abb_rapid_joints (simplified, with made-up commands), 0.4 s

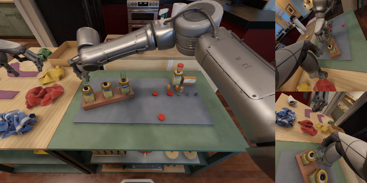R joints 106 14 -91 88 74 -44 54, 596 278 226, 0 1 -100, 58 81 1, 25, tips 15 30 134, 26 70 135, 6 71 135, -11 46 60. L joints 38 96 -22 102 124 -73 -38, 545 481 305, 0 0 -100, -54 84 0, 67, tips 12 -9 134, 25 -93 136, 7 -93 135, -11 -43 71. Torso joints 680. Base. Head 0 46. Camera 136 5 599, 69 0 -72, 0 -100 0
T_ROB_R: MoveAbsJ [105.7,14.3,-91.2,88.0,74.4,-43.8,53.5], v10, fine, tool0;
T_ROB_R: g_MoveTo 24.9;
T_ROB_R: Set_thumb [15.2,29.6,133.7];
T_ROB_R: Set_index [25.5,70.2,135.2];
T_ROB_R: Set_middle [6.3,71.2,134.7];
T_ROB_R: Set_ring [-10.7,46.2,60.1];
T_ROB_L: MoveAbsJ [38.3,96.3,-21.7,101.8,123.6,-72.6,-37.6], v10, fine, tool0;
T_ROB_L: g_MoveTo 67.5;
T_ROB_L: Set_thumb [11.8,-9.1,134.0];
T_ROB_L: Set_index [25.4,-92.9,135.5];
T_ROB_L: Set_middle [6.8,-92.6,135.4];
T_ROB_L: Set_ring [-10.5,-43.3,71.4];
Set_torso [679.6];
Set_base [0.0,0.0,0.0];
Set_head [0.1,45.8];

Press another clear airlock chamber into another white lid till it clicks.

T_ROB_R: MoveAbsJ [105.3,12.0,-90.6,85.0,75.5,-42.7,49.8], v50, fine, tool0;
T_ROB_R: g_MoveTo 9.8;
T_ROB_R: Set_thumb [15.2,50.6,127.6];
T_ROB_R: Set_index [24.1,59.3,132.1];
T_ROB_R: Set_middle [6.8,61.4,131.6];
T_ROB_R: Set_ring [-10.6,45.5,60.2];
T_ROB_L: g_MoveTo 67.7;
T_ROB_L: Set_thumb [11.7,-9.4,134.1];
T_ROB_L: Set_index [25.4,-93.6,135.5];
T_ROB_L: Set_middle [6.1,-93.2,135.4];
T_ROB_L: Set_ring [-10.6,-43.9,71.4];
Set_base [-0.1,0.0,0.0];
